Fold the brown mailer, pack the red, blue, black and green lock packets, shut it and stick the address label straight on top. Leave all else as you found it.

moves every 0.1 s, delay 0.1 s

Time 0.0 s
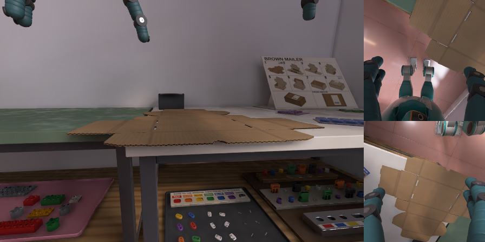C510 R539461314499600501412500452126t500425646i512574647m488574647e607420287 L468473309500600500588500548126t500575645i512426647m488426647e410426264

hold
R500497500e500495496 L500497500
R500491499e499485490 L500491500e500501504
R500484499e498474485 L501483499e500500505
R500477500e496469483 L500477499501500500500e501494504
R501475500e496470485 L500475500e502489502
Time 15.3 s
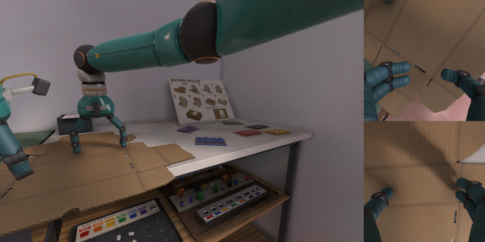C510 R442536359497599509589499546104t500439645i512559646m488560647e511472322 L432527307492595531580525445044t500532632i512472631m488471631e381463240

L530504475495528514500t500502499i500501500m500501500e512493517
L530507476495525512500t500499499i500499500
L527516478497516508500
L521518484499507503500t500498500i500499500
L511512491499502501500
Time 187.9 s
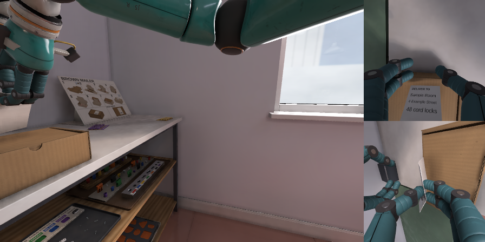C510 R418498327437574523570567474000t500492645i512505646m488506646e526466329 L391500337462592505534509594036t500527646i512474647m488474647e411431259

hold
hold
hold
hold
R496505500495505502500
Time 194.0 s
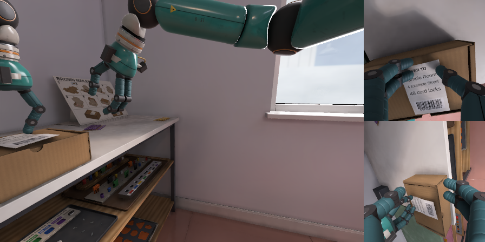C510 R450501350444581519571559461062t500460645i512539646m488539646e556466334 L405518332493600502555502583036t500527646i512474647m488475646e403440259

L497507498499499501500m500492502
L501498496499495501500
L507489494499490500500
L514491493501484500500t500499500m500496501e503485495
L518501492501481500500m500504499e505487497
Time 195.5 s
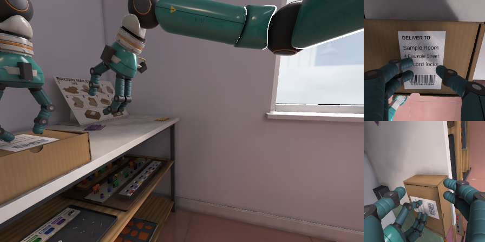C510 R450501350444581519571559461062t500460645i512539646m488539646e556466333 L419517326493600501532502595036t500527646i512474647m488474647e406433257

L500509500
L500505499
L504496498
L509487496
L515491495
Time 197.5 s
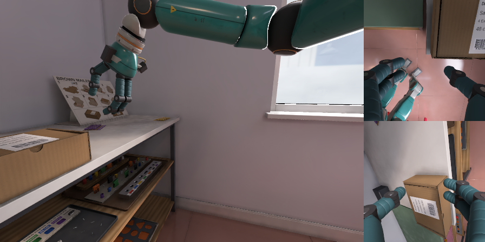C510 R450501350444581519571559461062t500460645i512539646m488539646e556466333 L423502282493600502532501595064t500541646i512461647m488459646e388421225

L499497478e491505483
hold
L500500500
hold
hold
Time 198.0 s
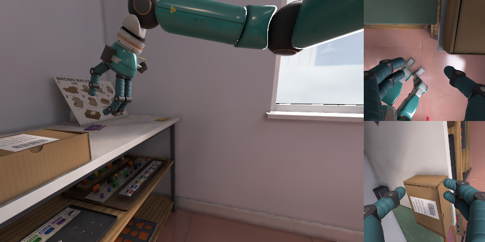C510 R450502350444581519571558461062t500460645i512539646m488539646e556466333 L423501274493600501532502595064t500541646i512461647m488460646e383423216

hold
hold
hold
hold
hold
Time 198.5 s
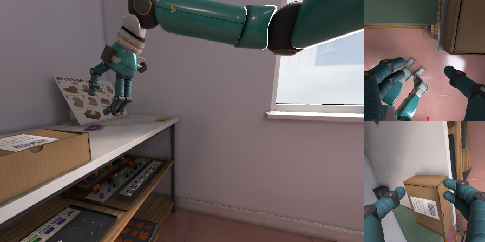C510 R450501350444581519571558461062t500460645i512539646m488539646e556466333 L423501274493600501532502595064t500541646i512461647m488460646e383423216

hold
hold
hold
hold
hold
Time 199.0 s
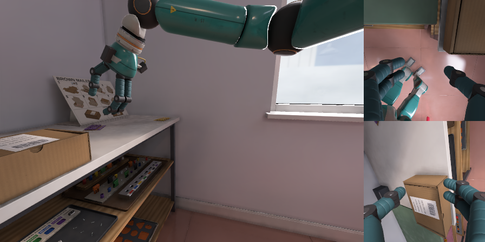C510 R450501350444581519571559461062t500460645i512539646m488539646e556466333 L423501274493600501532502595064t500541646i512461647m488460646e383423216

done
